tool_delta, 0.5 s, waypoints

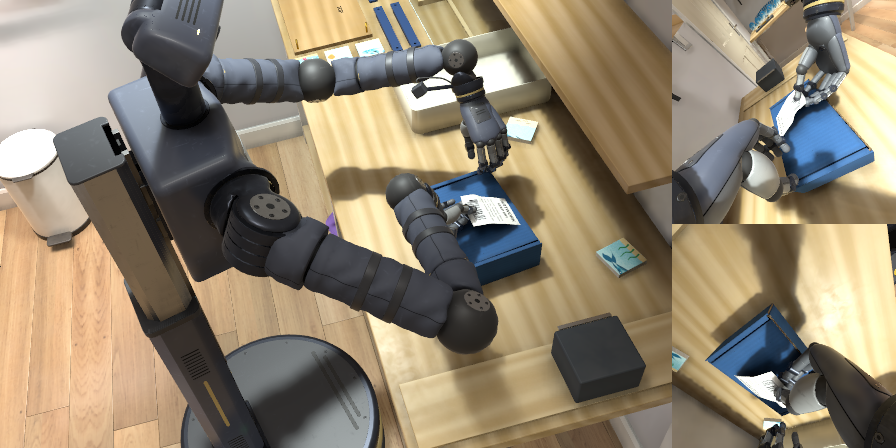R 124 1132 989, 77 33 55, -33 94 -10, 0, tips 16 39 124, 21 49 125, 4 50 124, -13 47 122, -27 49 109. L 156 1121 1123, 0 100 0, -38 0 92, 34, tips 15 -22 124, 21 -71 125, 4 -72 125, -13 -71 122, -27 -74 109. Base. Camera 2030, -10 75 66, 99 13 0

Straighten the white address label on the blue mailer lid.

R500500500t503515494i500490496m500494497r500500500l500500500 L501447508500500500501t500500500i500500500m500500500r500500500l500500500
